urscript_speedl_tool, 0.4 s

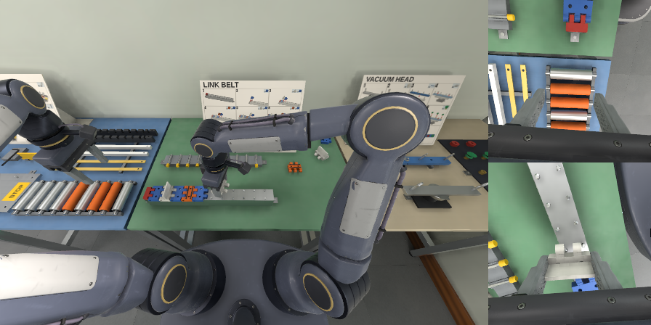R -78 492 271, 0 100 0, -24 0 -97, 55. L -438 400 274, 0 100 0, -4 0 -100, 67. Base. Head 0 53. Camera 591, 0 80 60, 100 0 0

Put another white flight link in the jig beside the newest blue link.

speedl(in_tool([-0.072, 0.032, 0.030, -0.01, -0.01, -0.50]), a=5) # right
rq_move(154) # right
speedl(in_tool([0.000, 0.000, 0.000, 0.00, 0.00, 0.00]), a=5) # left
rq_move(101) # left
set_base([0.000, 0.000, 0.000])
set_head([0.00, 0.00])
